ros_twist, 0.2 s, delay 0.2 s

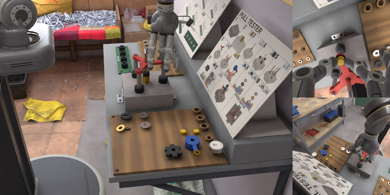R 575 -64 180, 0 -1 -100, -50 -87 1, 14, tips 0 -20 176, 30 94 177, 0 17 178, -30 95 176. Camera 220 -1124 716, 22 81 -55, 97 -26 0

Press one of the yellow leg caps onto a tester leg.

twist: {linear: {x: 0.001, y: 0.000, z: 0.007}, angular: {x: 0.00, y: 0.00, z: 0.00}}
gripper: {position: 0.001}
thumb: {thumb_x: 0.000, thumb_y: 0.000, thumb_z: 0.000}
index: {index_x: 0.000, index_y: 0.000, index_z: 0.000}
middle: {middle_x: 0.000, middle_y: 0.000, middle_z: 0.000}
ring: {ring_x: 0.000, ring_y: 0.000, ring_z: 0.000}
